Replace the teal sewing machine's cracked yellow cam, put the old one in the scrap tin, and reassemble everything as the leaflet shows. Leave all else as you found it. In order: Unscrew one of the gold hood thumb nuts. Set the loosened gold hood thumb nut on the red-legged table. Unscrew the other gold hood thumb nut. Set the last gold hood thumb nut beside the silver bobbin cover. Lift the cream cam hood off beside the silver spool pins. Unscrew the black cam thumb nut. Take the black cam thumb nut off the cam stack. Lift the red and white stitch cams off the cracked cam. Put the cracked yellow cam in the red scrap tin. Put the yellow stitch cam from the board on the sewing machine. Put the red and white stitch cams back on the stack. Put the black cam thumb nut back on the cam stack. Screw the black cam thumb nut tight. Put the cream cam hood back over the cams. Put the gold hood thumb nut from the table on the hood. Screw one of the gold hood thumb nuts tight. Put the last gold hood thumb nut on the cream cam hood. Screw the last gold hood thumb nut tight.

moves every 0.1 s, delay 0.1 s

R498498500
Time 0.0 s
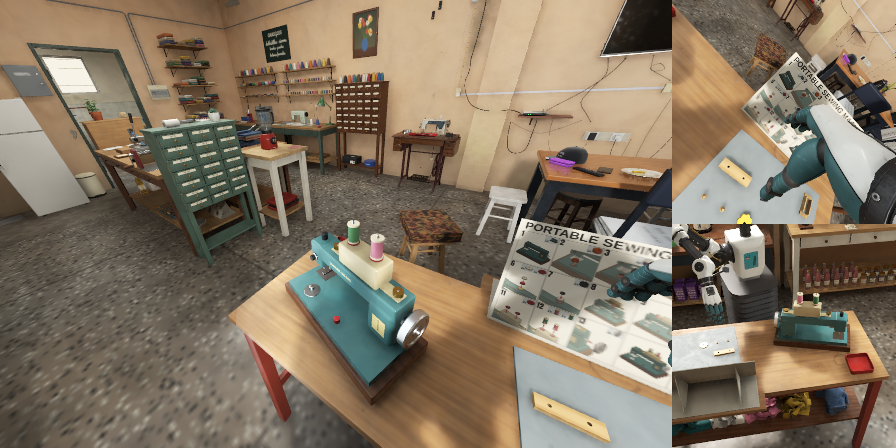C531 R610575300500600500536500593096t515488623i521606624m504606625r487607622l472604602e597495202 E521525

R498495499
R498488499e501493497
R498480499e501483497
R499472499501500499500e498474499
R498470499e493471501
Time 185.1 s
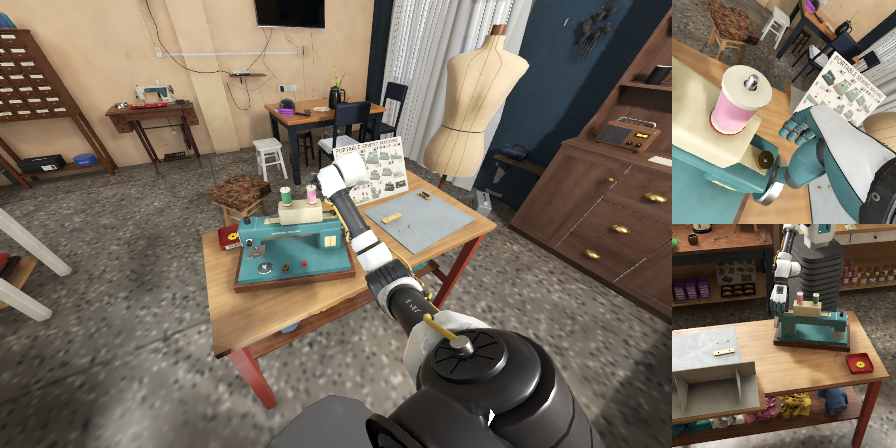C540 R503614411501600500483500599044t511518624i521577626m504577625r488578622l473580609e534605322 E461538

R483498492t504498501
R482498499t505500501
R483498504t507503501
R491498498t505505500
R503498489t503506500
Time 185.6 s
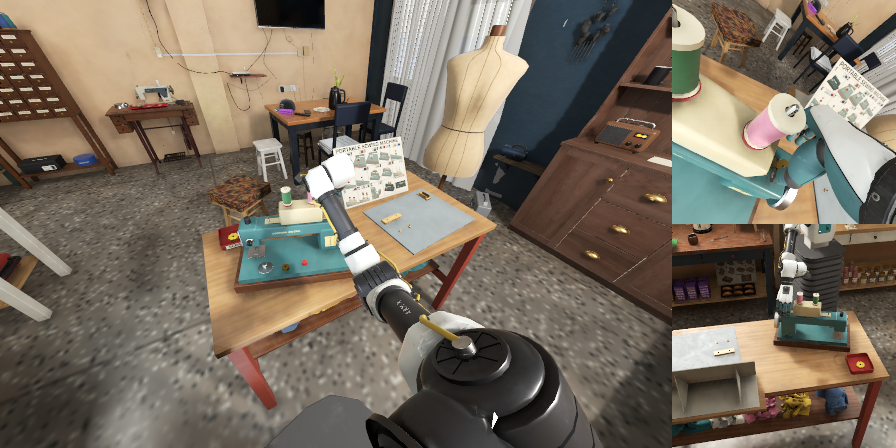C540 R496614411500600500483500599048t516514625i521577626m504577625r488578622l473580609e527605322 E461538

R519498490t500502499
R530497499t498500500
R523498509
R507498514
R494499505t499500500
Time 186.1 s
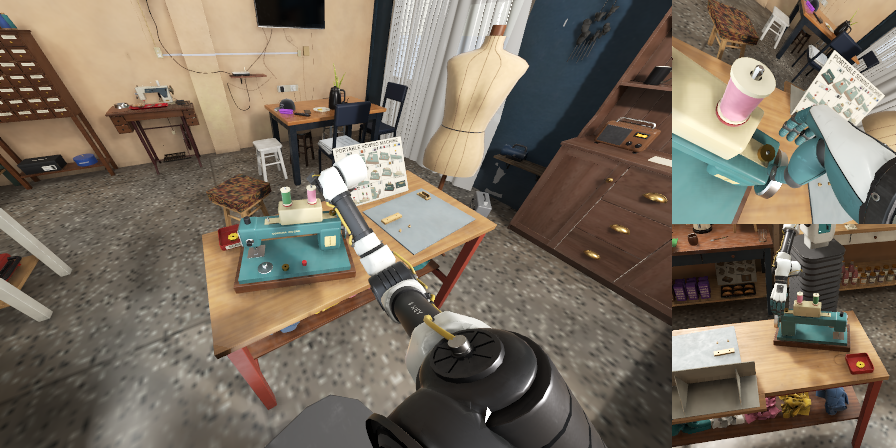C540 R505614412500600500483500599046t516516625i521577626m504577625r488578622l473580609e535605323 E461538

R489498493
R486498489
R483497491t504499500
R482498496t505501500
R484498499t507503500
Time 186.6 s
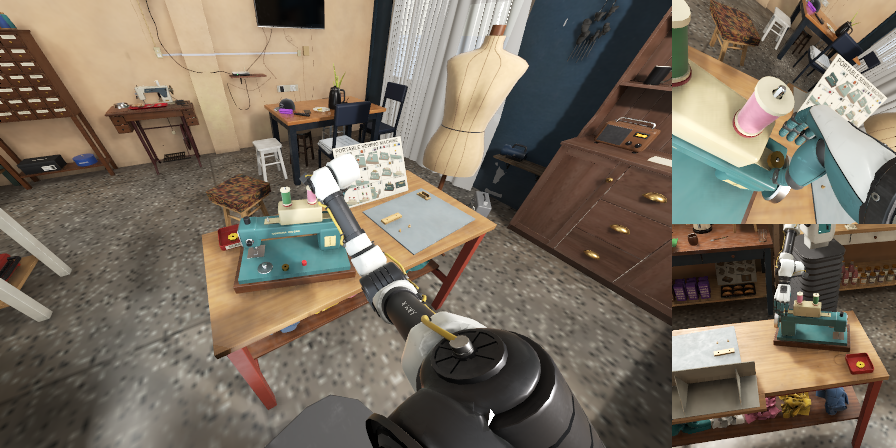C540 R498614409500600500483500599049t514513624i521577626m504577625r488578622l473580609e529606322 E461538

R499499497t504504500
R515498493t501502500
R517498492t499501500
Rt498500500
hold
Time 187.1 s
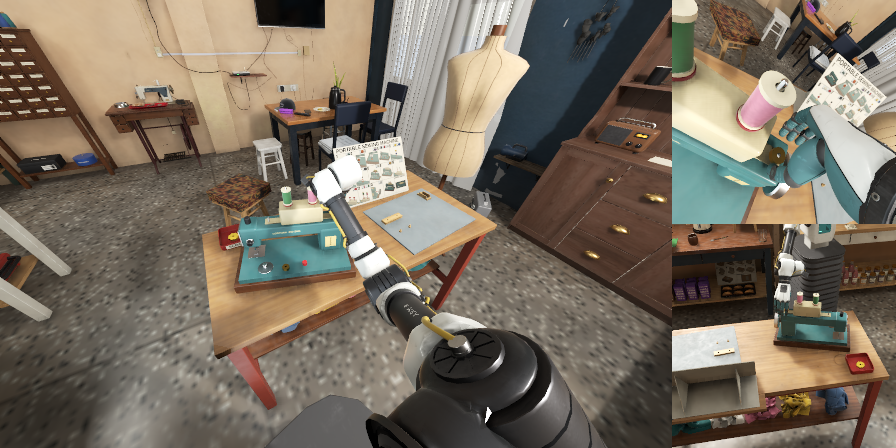C540 R501614408500600500483500599045t516517624i521577626m504577625r488578622l473580609e533607321 E461538

hold
hold
R500498499
hold
R501491493t500503500i500497500r500498500l500498500
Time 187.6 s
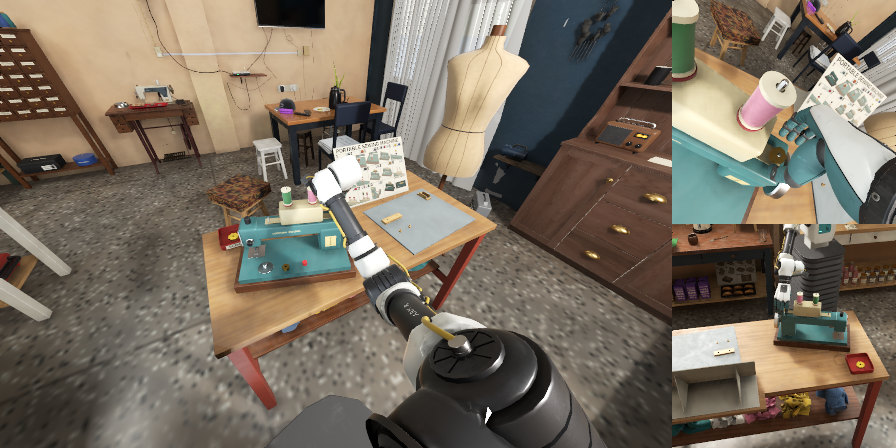C540 R501614408500600500483500599045t516517624i521577626m504577625r488578622l473580609e533607321 E461538

R502479482t500510499i500494499m500498500
R503474467501500499500t500505499i500497499m500499500
R504479453500500497500t499499500i500501500m500498500
R500490444500500497500
R493499442500500497500
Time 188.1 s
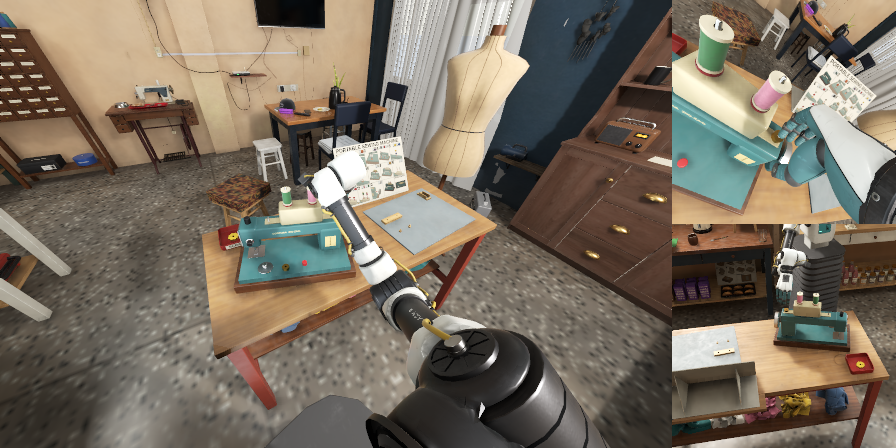C540 R502606390503600501484499599040t515520624i521575625m504576625r488576622l473578609e538611316 E461538

R481511449500500497500t500498500
R469521458499500496500
R461530467499500496500
R457533473500499497500
R457534477500500497500
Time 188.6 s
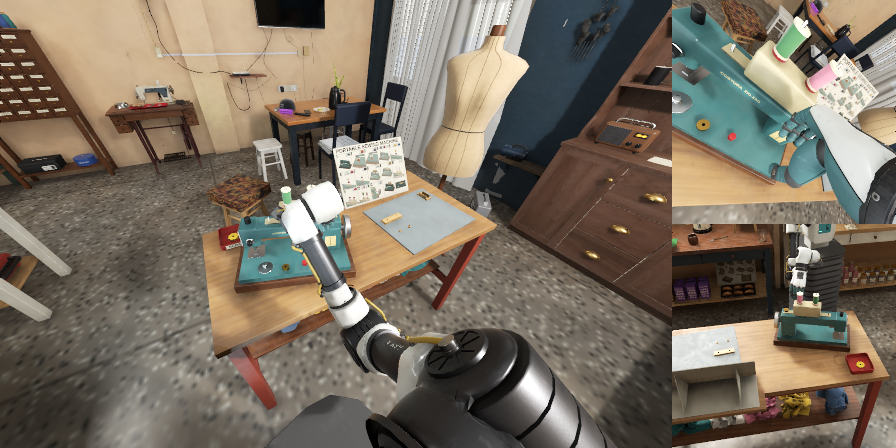C540 R488617371508600502483499599042t515518624i521575625m504575625r488576622l473578609e516624296 E461538

R456534480500500497500
R456532490501500497500
R454529505501500497500
R459527515
R468525517500500499500
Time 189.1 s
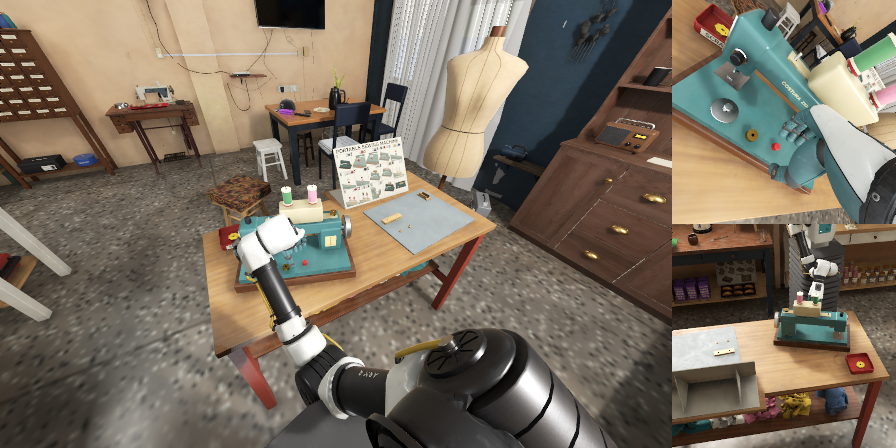C540 R466634370513599502484500599042t515518624i521575626m504575625r488576622l473578609e497623284 E461538

R482519512501500499500
R492508505
hold
hold
hold
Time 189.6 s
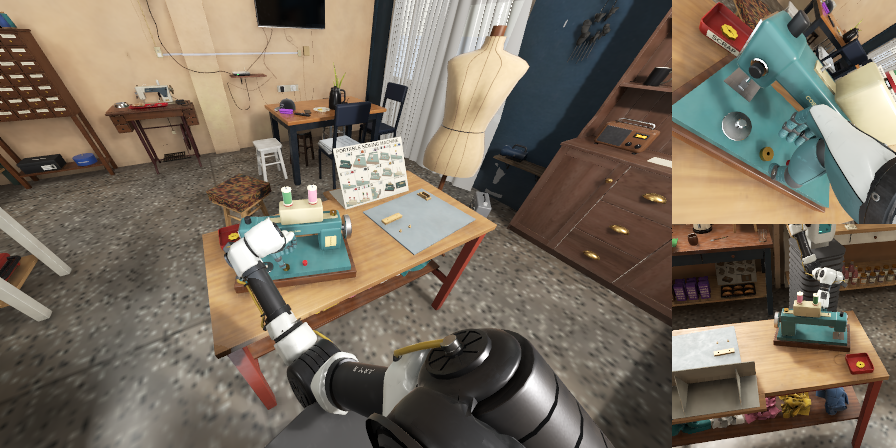C540 R461639373514599503484500599042t515518624i521575626m504575625r488576622l473578609e496622284 E461538

hold
hold
R500499500
R499499500
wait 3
R501507497499499500500
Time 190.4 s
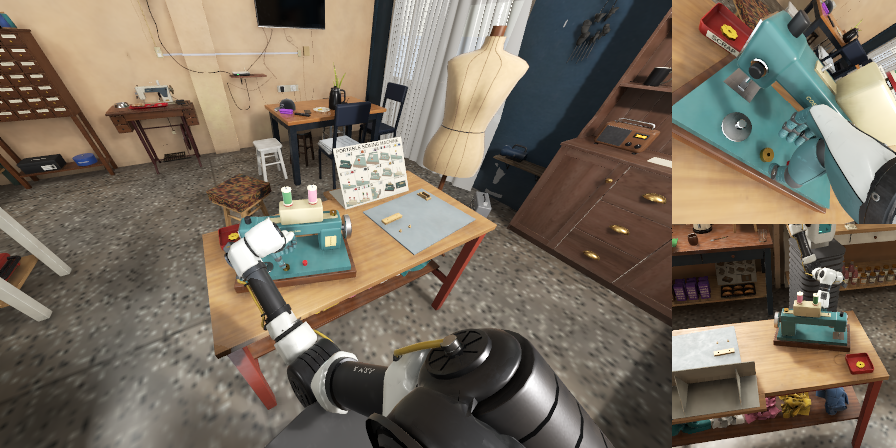C540 R461640373514599503484500599042t515518624i521575626m504575625r488576622l473578609e496621285 E461538

R501516496
R501518496
R500513498
R500510499
R500508499t500506500i500494500m500495500r500494500l500495500
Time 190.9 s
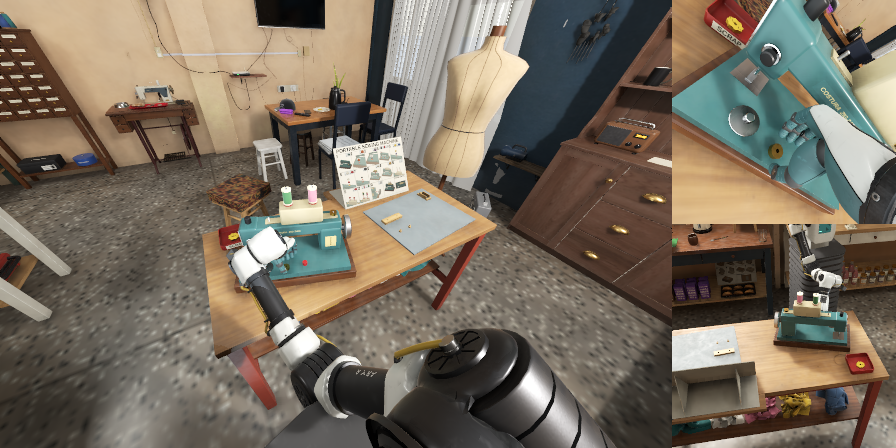C540 R461647372514599502483501598042t515518624i521575626m504575625r488576622l473578609e498623283 E461538

R500505498t500512500i500488500m500489500r500487500l500488500
R500502498i500487500m500488500r500487500
Rt500510500i500494500m500490500r500494500l500490500
Rt500503500i500495500m500495500r500496499
Ri500497499m500500499r500494500l500494500
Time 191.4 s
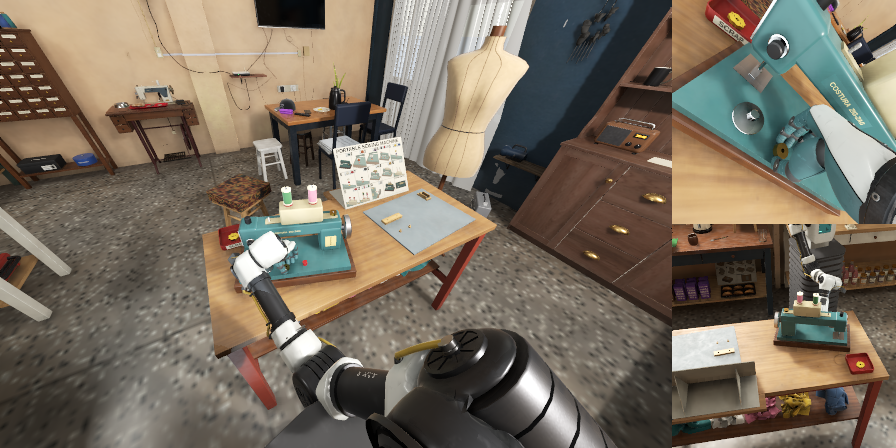C540 R461649372514599502483500599019t515529625i521563626m504563626r488564622l472565609e498624282 E461538

Rt501509497i499493498m500498499
Rt502518494i499490497m500496498
R500497499t501513496i499493498m500496499
R500492499t501513496i500491497m500494498r500498500l500498500
R500485499
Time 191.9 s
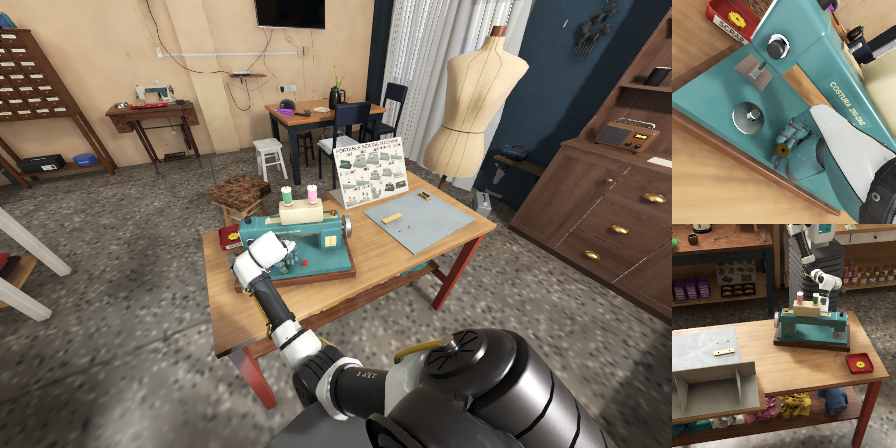C540 R461649372514599502483501598016t515532624i521562626m504564625r488558622l473560609e498624282 E461538

R500480499
R500479499
R500486499
hold
hold
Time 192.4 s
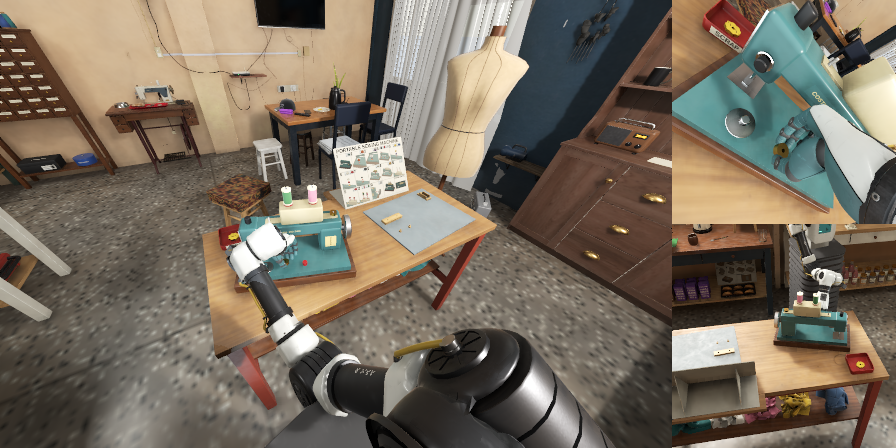C540 R461642372514599502483500598016t515531624i521561625m504563625r488556622l473558609e497622284 E461538

R493481498500496500500
R486464497500493501500
R481450497501490501500t500514496
R480448498500489500500t500513496
R476448503500488500500
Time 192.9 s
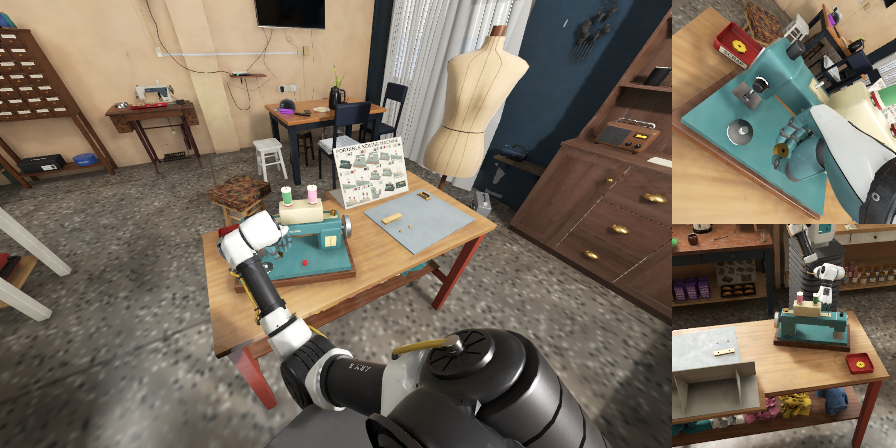C540 R455628372513599504472500596016t515531624i521561625m504563625r488556622l473558609e489616288 E461538

R472452511500487500500i499492498
R472459523500487500500
R476467534500488500500
R492477542500488500500t501515496i499490497
R508488543501489501500t501517494i499489496m500493497
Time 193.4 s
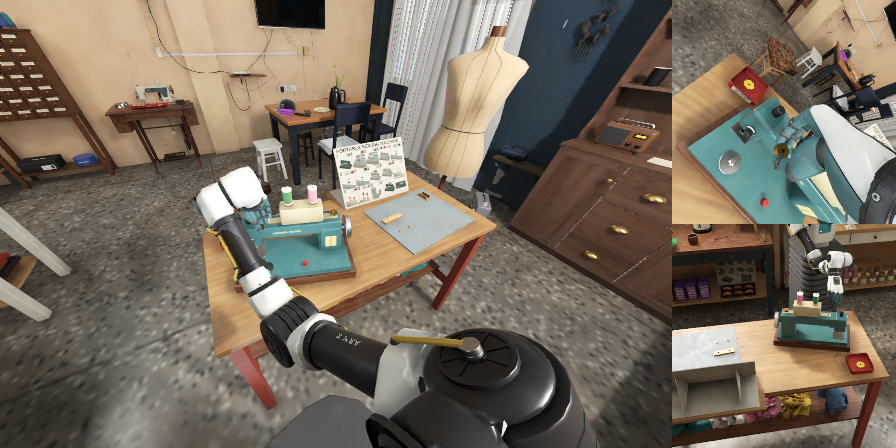C540 R443607383513599506452501588016t515531624i521561626m504563625r488556622l473558609e484600304 E461538

R514499533501492501500t501519494i499488496
R511506520501495501500
R505506507
Rt500512496i500492497m501494498
hold
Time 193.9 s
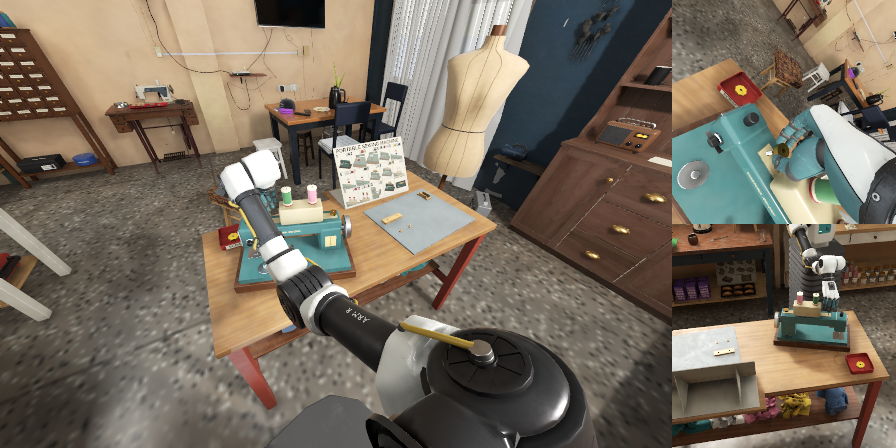C540 R447608395511599508443500582015t515532624i521561626m503563625r488556622l473558609e489597311 E461538

R500499499
hold
R500500499
R500503499
R499505498
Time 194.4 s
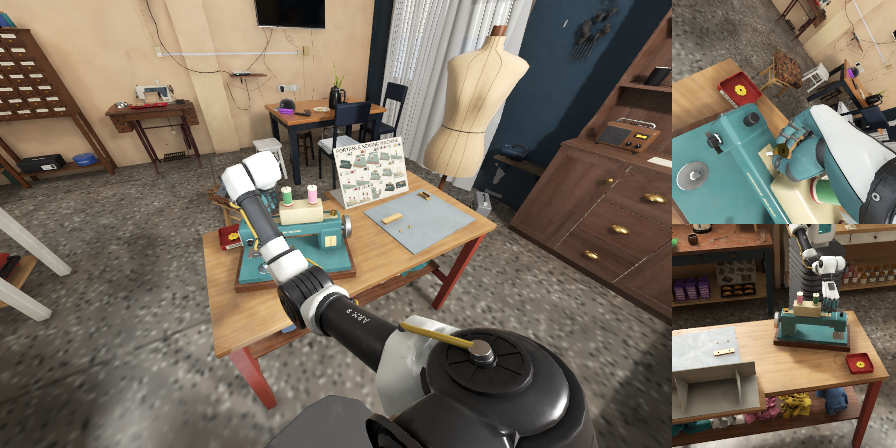C540 R447609396511599508443500582016t514531624i521560625m504563625r488556622l473558609e489598311 E461538

R499505498
R499502499
R500501499
R500500498
hold
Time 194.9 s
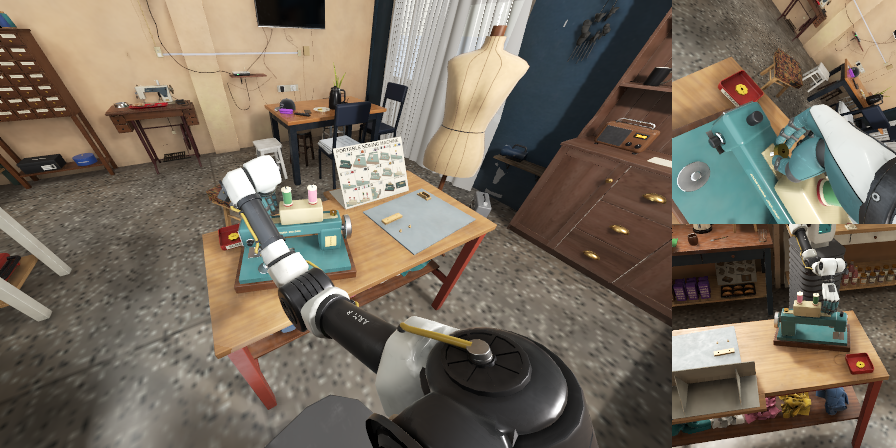C540 R447611396511599508443500582016t514530624i521560625m504563625r488556622l473558609e490599311 E461538

R501500498t501516496i499492498
R501499499t501513496i499493498
R501498500
R500498501
R499498500t501514496i500492497
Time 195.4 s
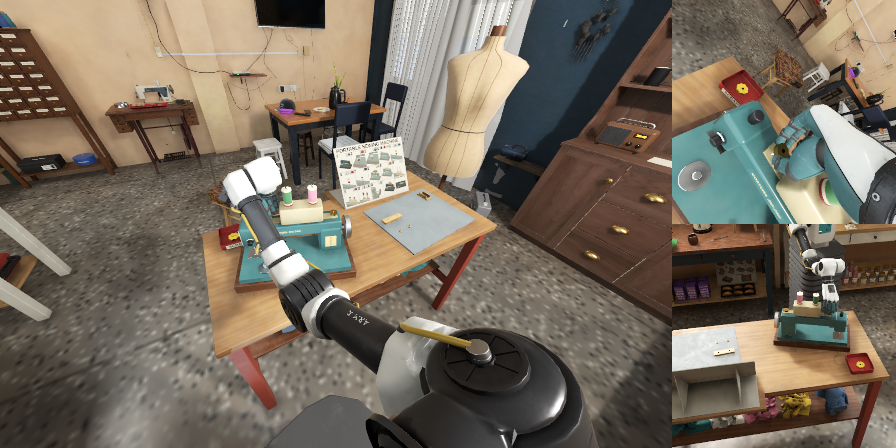C540 R447612396511599508443500582016t515531624i521561626m504563625r488556622l473558609e490599311 E461538

R499498499t501517495i500491497
R499499498t501519494i500490497m500494497
R500499499t501520493
hold
Rt500517495i499491497
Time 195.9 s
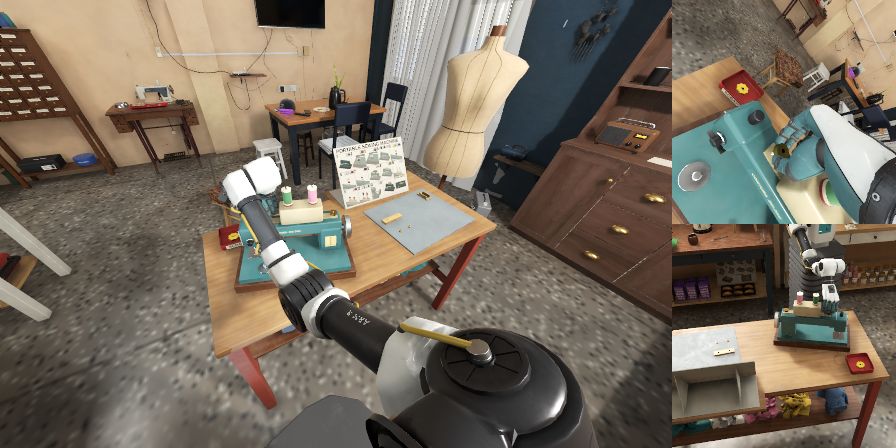C540 R447612396511599508443500582015t515531624i522560625m504562625r488556622l473558609e490599311 E461538

Rt501519494i499489496m501493497
hold
Ri499490496
R500499499
R500501499
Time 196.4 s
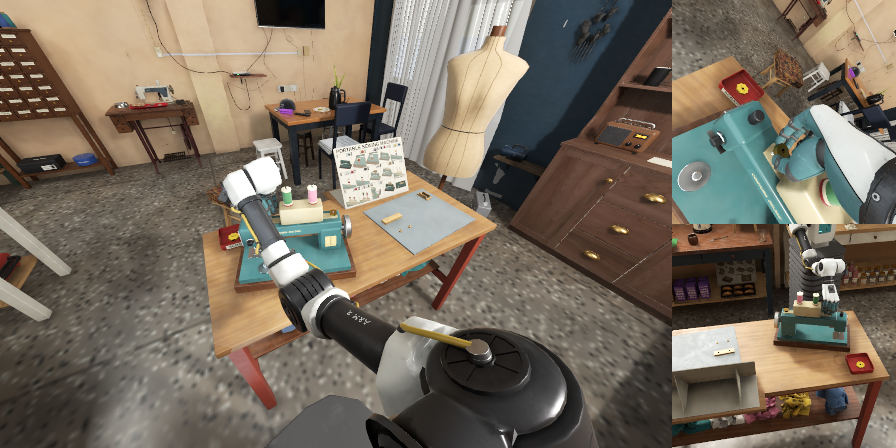C540 R447612396511599508443500582015t515531624i521560625m504562625r488556622l473558609e490599311 E461538

R500504499t500515496i499492498m500495498
Rt500505499i500497500m500498500
R500501499t500499500i500501500m500501500r500501500l500501500
Rt500497500i500503500m500504500r500504500l500504500
Rt500496500i500505500m500506500r500506500l500506500
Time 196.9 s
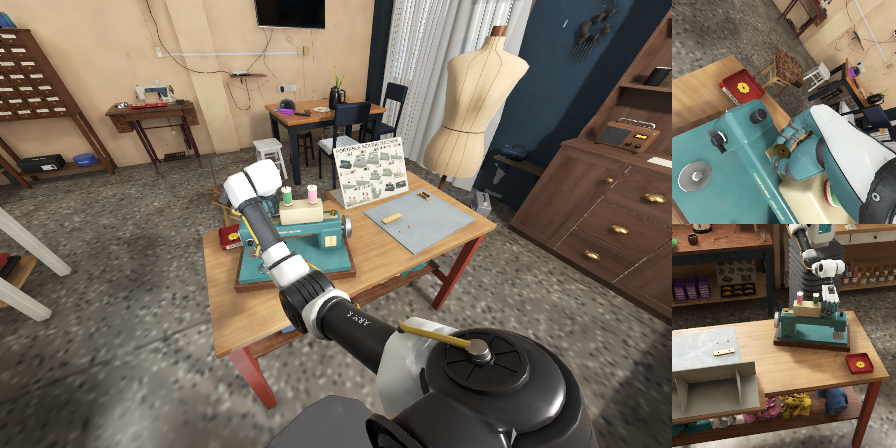C540 R447613396511599508443500582018t515528624i521561626m504563625r488556622l473559609e490600310 E461538

Rt500486499i500517499m500514500r500518500l500516501
Ri500515499
Rt500492500i500510500l500512500
Rr500507499l500507499
hold
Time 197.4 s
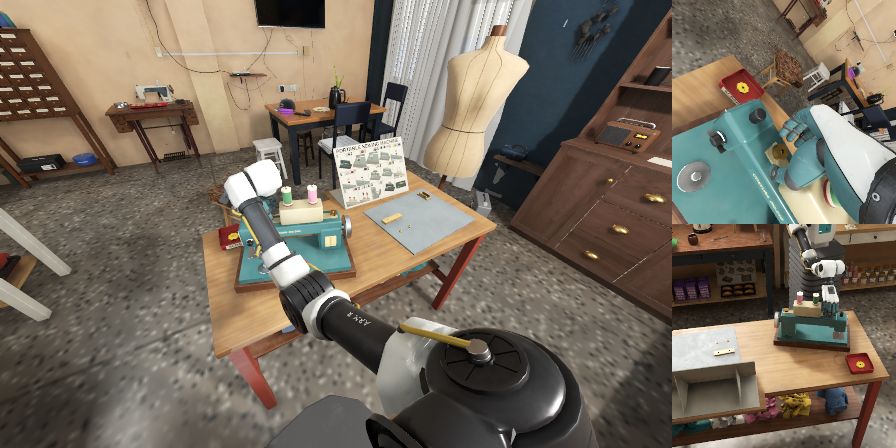C540 R447614396511599508443500582047t515515624i521577625m504577625r487575622l473576610e490600310 E461538

R500499499500500499500t500501500
R498501503503500496500
R496502507505500493500
R496501505504500494500
hold
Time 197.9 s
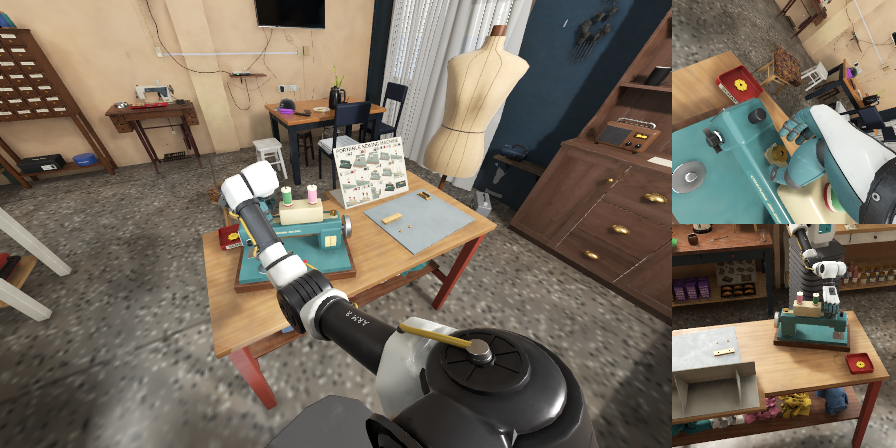C540 R446615398518598512443500582046t515516624i521577626m504578625r487578621l473580609e488598310 E461538

hold
hold
hold
hold
R489498500
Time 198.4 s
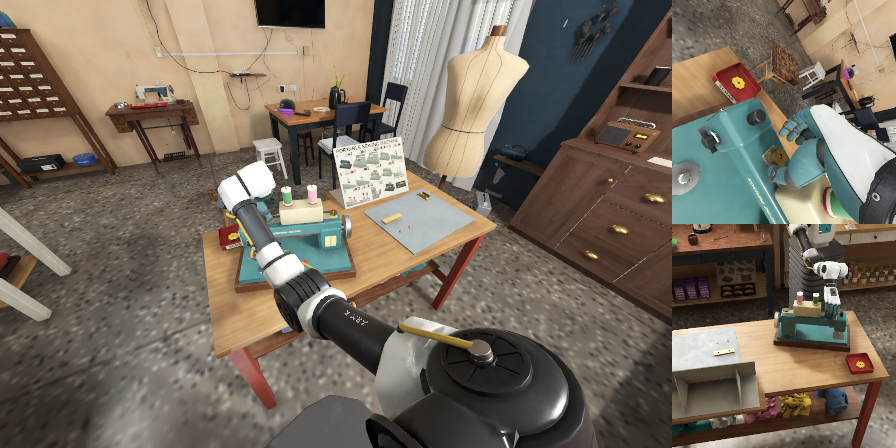C540 R446615398518597513443500582046t515516624i521577626m504578625r487578621l473580609e488598310 E461538

R479498502
R479498510
R487498519t501507500
R503497523t499509500
R518498520t496509500
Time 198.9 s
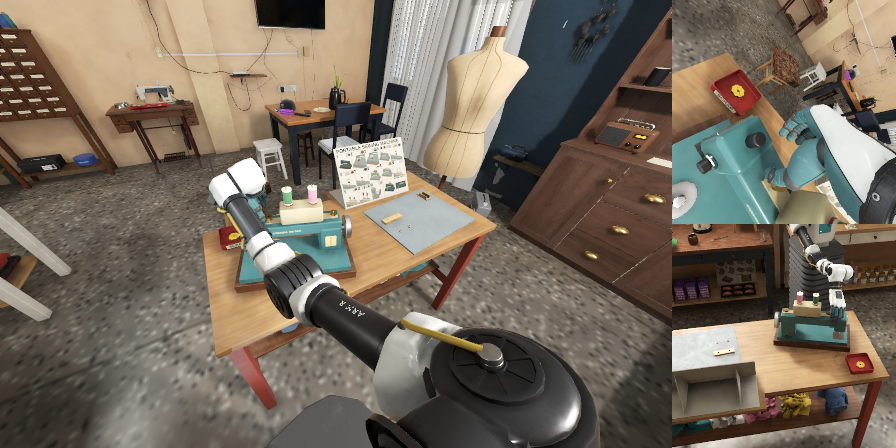C540 R439615405519597512443501582047t520515624i521577626m504578625r487578621l473580609e485588314 E461538

R527498506t493506500
R526498489t493500500
R511498477t497498500
R495498475t500496500
R481498482t502496500
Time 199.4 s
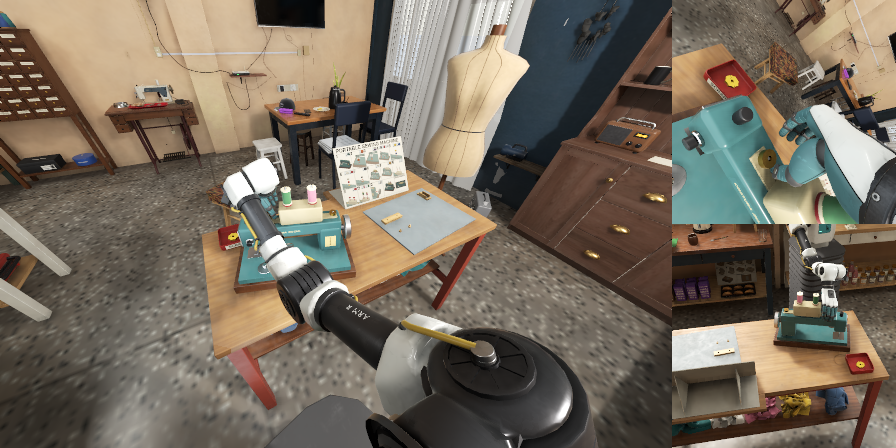C540 R446615401518597513443500582044t511519624i521577626m504578625r487578621l473580609e488596311 E461538

R476499493t504497500
R477498507t507501500
R486498519t507508500
R502497523t503511500
R518498520t499511500
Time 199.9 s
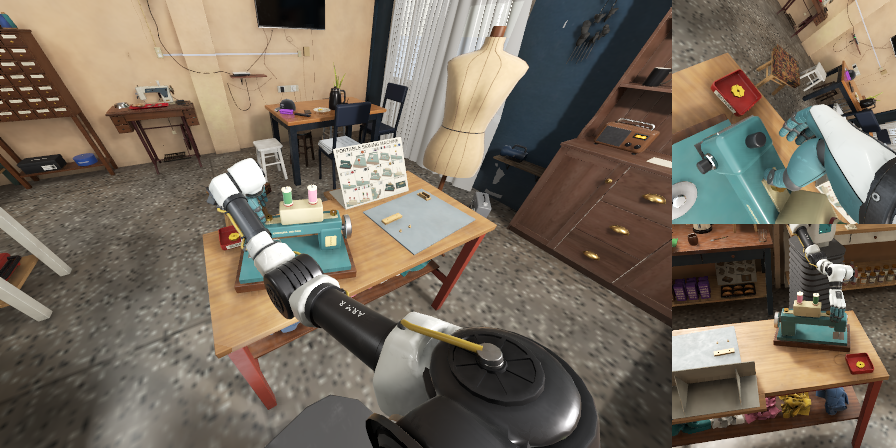C540 R439615404519597512443501582050t520512624i521577626m504578625r487578621l473580609e484590313 E461538

R527498506t495507500
R526498490t493501500
R513499477t494496500
R496499474t497492500
R481498481t499493500
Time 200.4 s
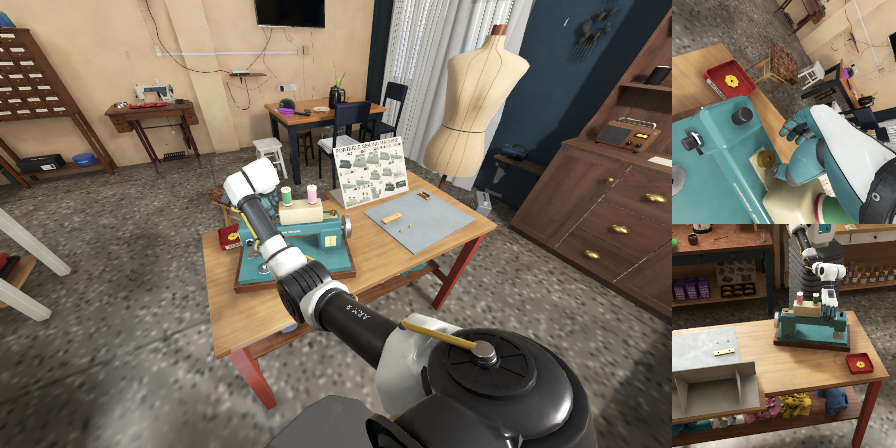C540 R447615401518597513443500582040t513522624i521577626m504578625r487578621l473580609e488595312 E461538

R475498493t502494501
R477498507t506500501
R486498519t508507501
R502498523t505513500
R518498521501500500500t500514499
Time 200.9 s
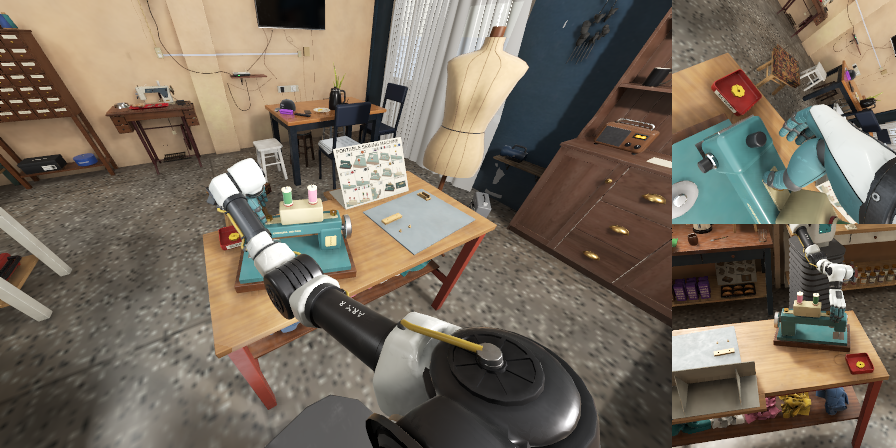C540 R439615404519598512443501582051t522511625i521577626m504578625r487578621l473580609e485588314 E461538

R527498507t494510499
R527498491t491503500
R513499478t492497500
R496499474t496493501
R481498481t499494501
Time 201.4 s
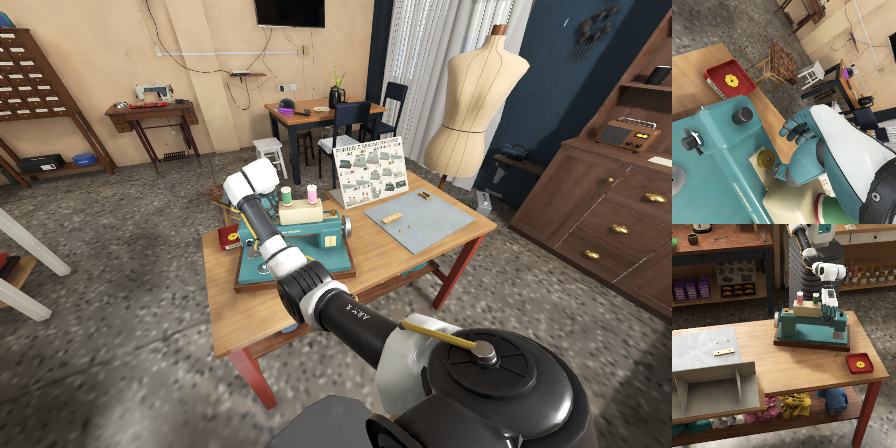C540 R446615400519597513443500582040t510522623i521577626m504578625r487578621l473580609e488597311 E461538

R475498493t504494501
R477498507t508499501
R485498518t510507500
R502498523t506513500
R517498522t501514499
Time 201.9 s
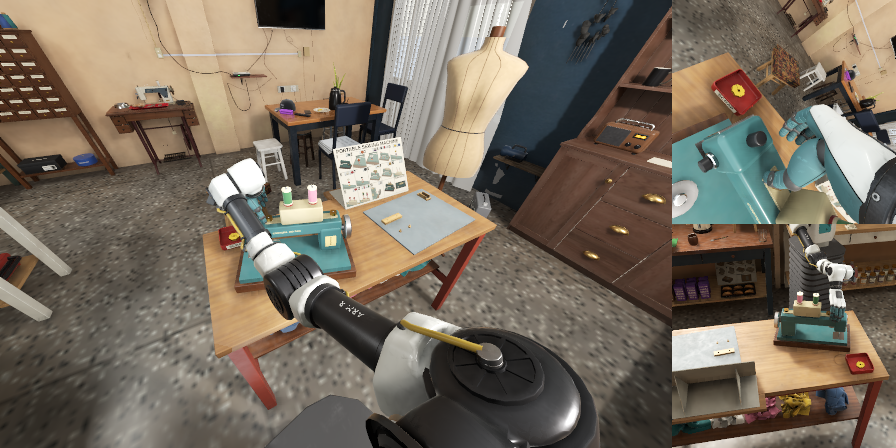C540 R439615404519597512443501582051t522511625i521577626m504578625r487578621l473580609e485588314 E461538

R527498508t495510499
R527498491t492504500
R515499476t493497500
R500499471t496492501
R493498479t498493501
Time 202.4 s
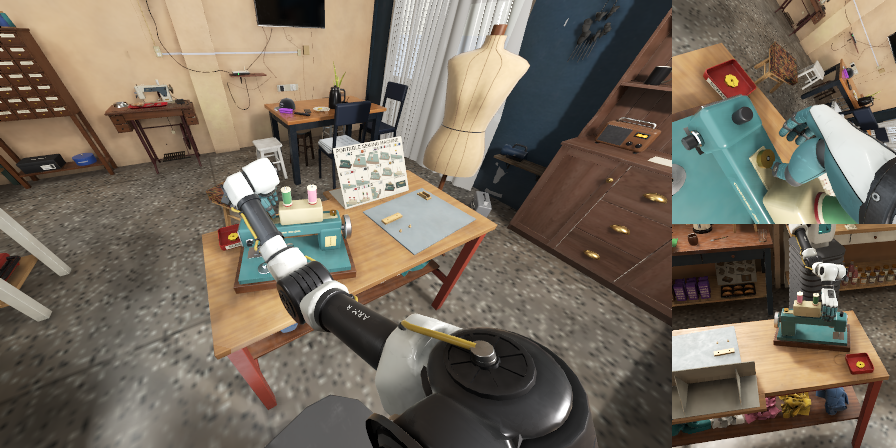C540 R447615400519597513443500582040t512522623i521577626m504578625r487578621l473580609e488597310 E461538

Rt502494501
Rt502497501
Rt502498500
Rt501500500
hold
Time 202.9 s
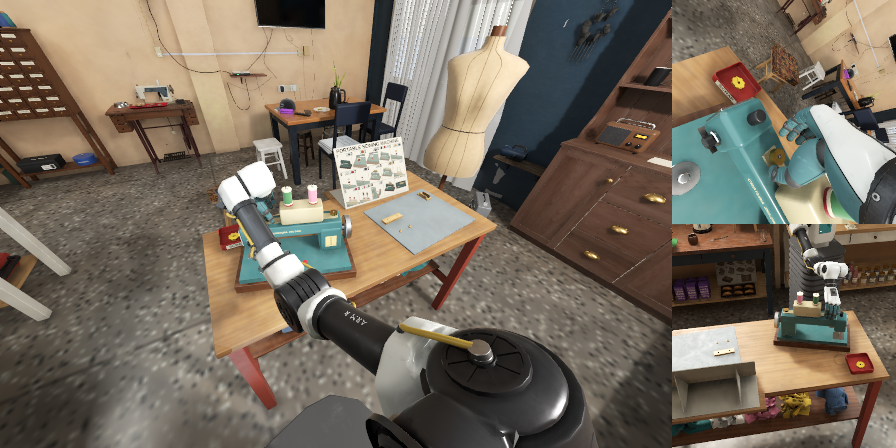C540 R446615398519597513443500582046t514516624i521577626m504578625r487578621l473580609e488598310 E461538

Rt501500500
R499498497
hold
hold
hold
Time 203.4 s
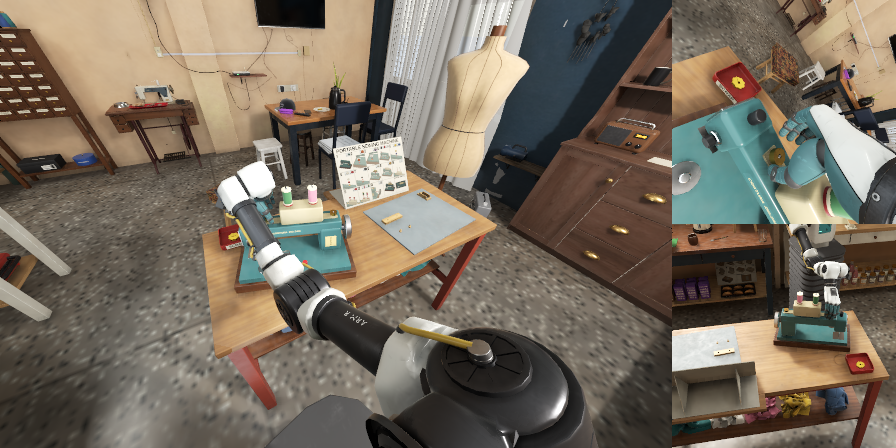C540 R446615398519597513443500582046t515516624i521577626m504578625r487578621l473580609e488598310 E461538

R489498500
R479498502
R478497510
R486497518t501506500
R503497523t500509500
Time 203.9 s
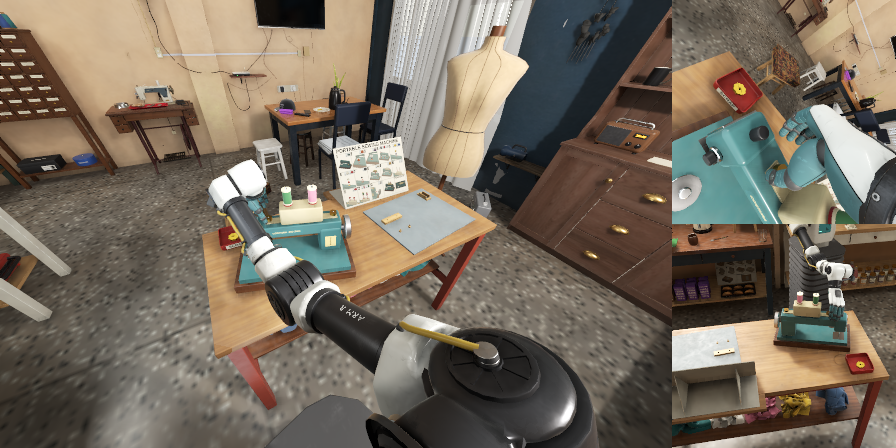C540 R439615402519597512443501582052t518510625i521577626m504578625r487578621l473580609e484590313 E461538

R518498520t497510499
R527498506t493507499
R525498489t493501500
R511498477t497497500
R495497475t500496501
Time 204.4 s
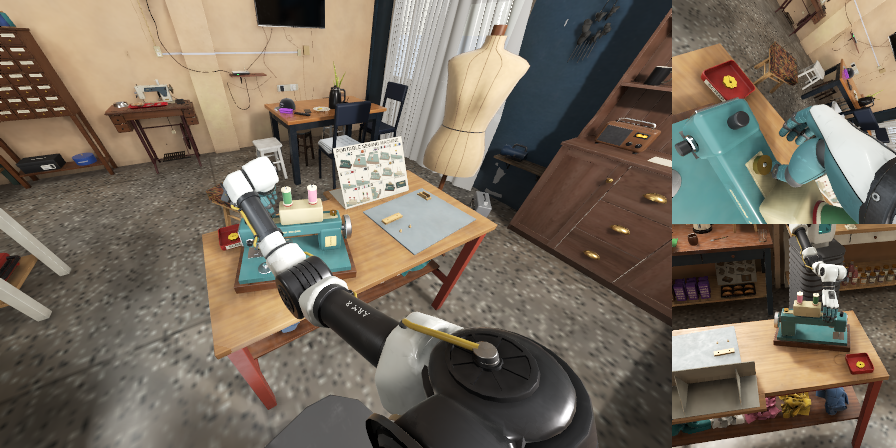C540 R447614402518597513443500582042t514521624i521577626m504578625r487578621l473580609e488595312 E461538

R483498482t501496500
R478499493t504497500
R476499506t506501500
R480498517t506505500
R499497526t503509500
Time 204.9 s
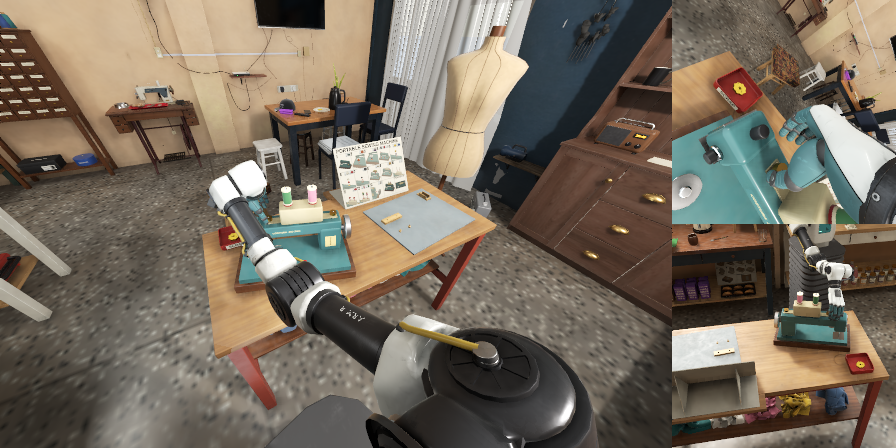C540 R438615402519597513443501582051t517511624i521577626m504578625r487578621l473580609e483590312 E461538

R519497526t500508500
R528497507t497503500
R524497485t497500500
R509498474t498498500
R495498475
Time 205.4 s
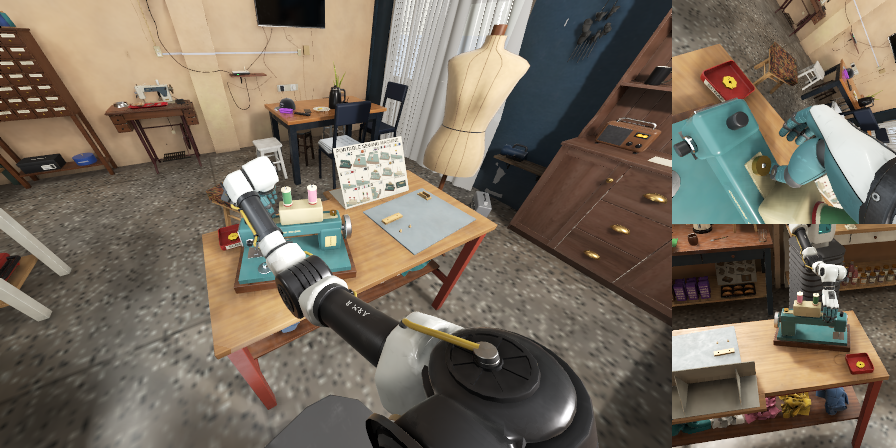C540 R447614402518597513443500582044t515518624i521577626m504578625r487578621l473580609e488595312 E461538

R483498483
R479498490
R487498491t504502500
R500498491t505506500
R516499501
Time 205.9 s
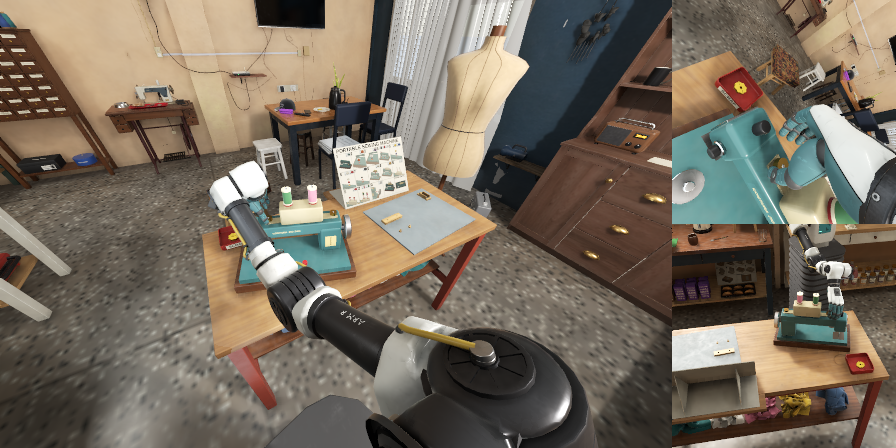C540 R442614397519597513443500582047t515515624i521578626m504578625r487578621l473580609e486597309 E461538

R525499513t500501500
R516498519
R501498516
R493497502
R492497489
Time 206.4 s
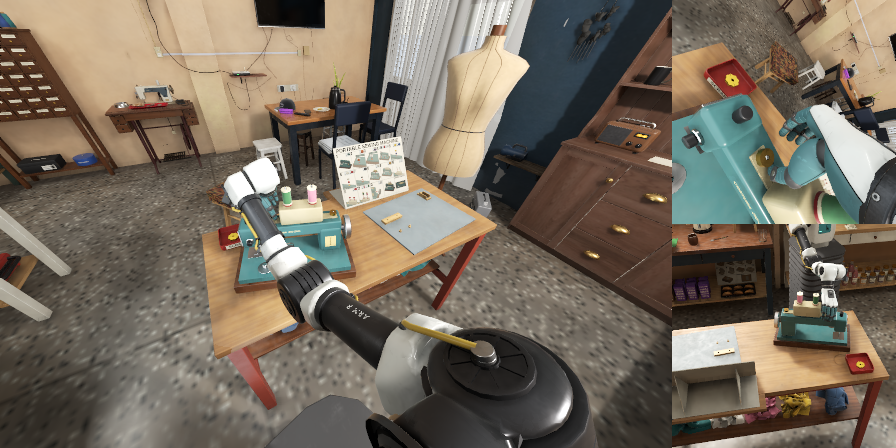C540 R447615403519597513443500582046t515516624i521577626m504578625r487578621l473580609e488595313 E461538

R490498483
R487498486
R483498492t505502500
R482498496t506504500
R492498494t505507500
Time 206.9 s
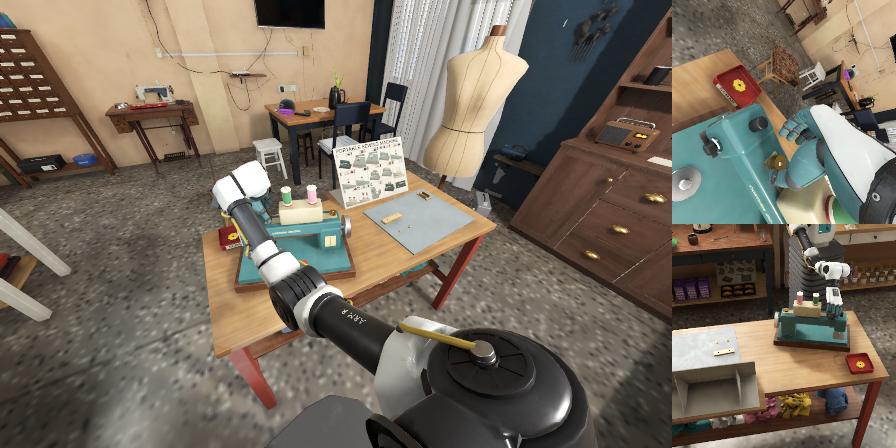C540 R441615399519597513443500582050t515512624i521577626m504578625r487578621l473580609e485595310 E461538

R506498491t503507500
R521498499t500503500
R527498511t498500500
R516498518t498499500
R501498517t497499500
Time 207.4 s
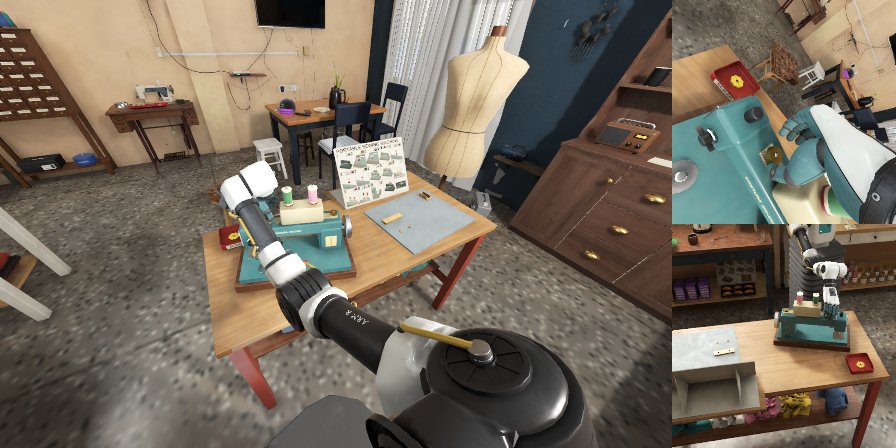C540 R448615401519597513443500582045t516517624i521577626m504578625r487578621l473580609e489597312 E461538

R493498503t499499500
R493497489
R490498483
R487498485
R484498489t505502500
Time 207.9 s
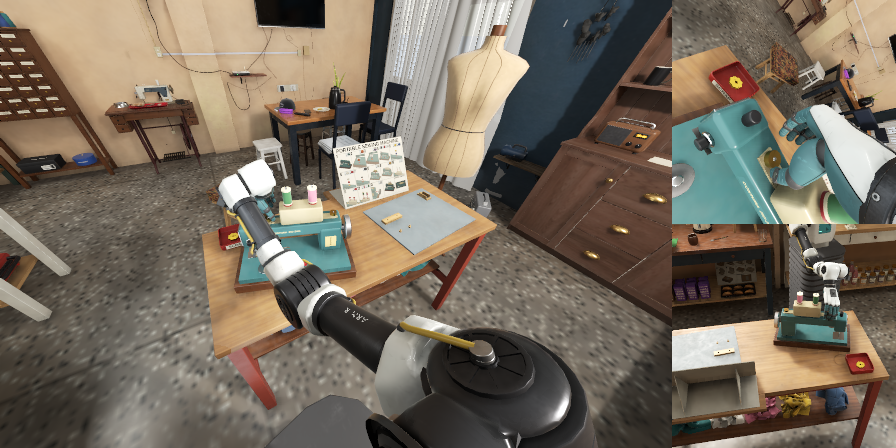C540 R445615399519597513443500582049t510513624i521577626m504578625r487578621l473580609e487596310 E461538

R485498492t506504500
R500497497t505505500
R515498499t502503500
R517498500t499501500
Rt497500500
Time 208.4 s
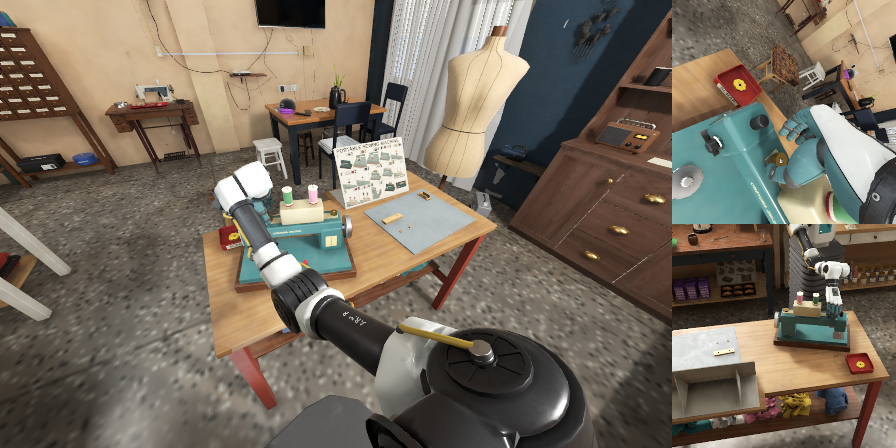C540 R445615398519597513443500582046t518516624i521578626m504578625r487578621l473580609e487597309 E461538

R501498498
R499498498
hold
hold
R495480497t500494500i500506500m500506500r500505500l500506500
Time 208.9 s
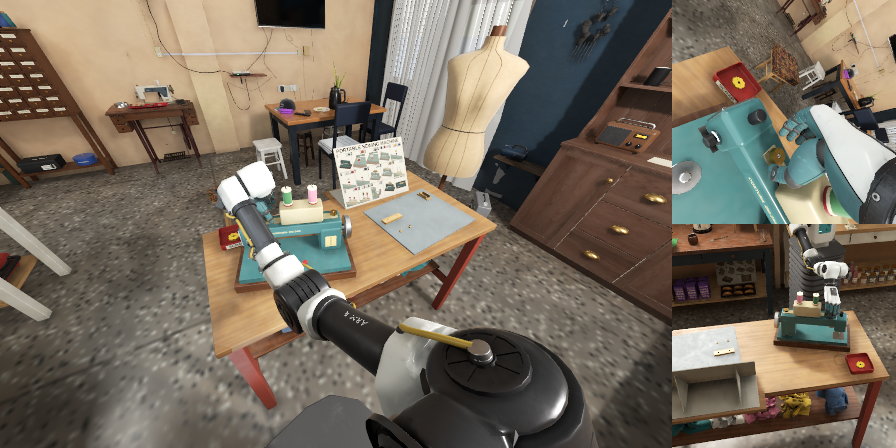C540 R446614398519597513443500582046t515517624i521577626m504578625r487578621l473580609e488598310 E461538

R489462495t500482500i500518500m500518500r500517500l500514498
R479450491t500472498i500527498m500527500r500524500l500521494
R473453488i500521498m500522500r500519500
R473457489l500511495
R478464491t500496500r500506500
